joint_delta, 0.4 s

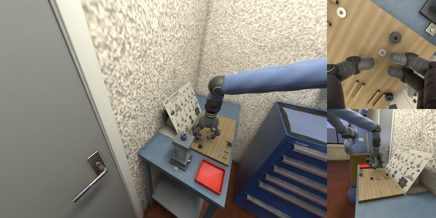R joints 113 32 -118 114 -68 11 73, 698 -133 56, 0 0 -100, -11 99 0, 24, tips 0 -24 158, 15 23 160, -15 22 160. Torso joints 634. Base. Camera 144 13 619, 81 17 -56, 20 -98 0

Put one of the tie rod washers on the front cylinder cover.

R480495486496517477499501t500500500i500501500m500500500 T499 B500500500
